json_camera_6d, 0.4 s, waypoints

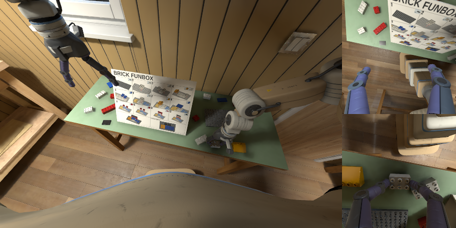R 234 152 593, 0 55 84, -100 -6 4, 42, tips 0 -28 146, 0 30 146. L -265 -106 388, 0 55 83, 100 -3 2, 126, tips 0 75 146, 0 -74 147. Base. Head -2 56. Camera 610, 0 -55 -83
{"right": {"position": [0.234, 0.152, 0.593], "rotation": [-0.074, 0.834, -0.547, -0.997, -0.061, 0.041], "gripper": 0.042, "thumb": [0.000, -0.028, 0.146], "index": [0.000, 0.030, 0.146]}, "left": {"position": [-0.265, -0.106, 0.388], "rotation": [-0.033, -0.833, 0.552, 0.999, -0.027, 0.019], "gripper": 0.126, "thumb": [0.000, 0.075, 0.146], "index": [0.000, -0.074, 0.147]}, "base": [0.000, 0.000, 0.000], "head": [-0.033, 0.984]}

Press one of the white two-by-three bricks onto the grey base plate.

{"right": {"position": [0.244, 0.119, 0.575], "rotation": [-0.078, 0.833, -0.547, -0.997, -0.066, 0.042], "gripper": 0.026, "thumb": [0.000, -0.004, 0.137], "index": [0.000, -0.008, 0.131]}, "left": {"position": [-0.265, -0.106, 0.388], "rotation": [-0.033, -0.834, 0.551, 0.999, -0.027, 0.019], "gripper": 0.126, "thumb": [0.000, 0.075, 0.146], "index": [0.000, -0.074, 0.147]}, "base": [0.000, 0.000, 0.000], "head": [-0.033, 0.984]}
